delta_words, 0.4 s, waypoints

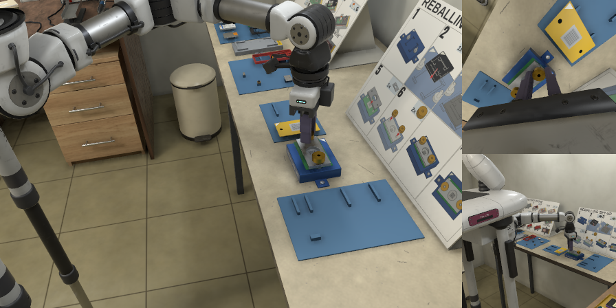R 112 519 721, 0 100 0, 39 0 92, 25. Base. Camera 574, -6 61 79, 100 9 0

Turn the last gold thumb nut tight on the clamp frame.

R away 1 cw 2 open 10 B500500500
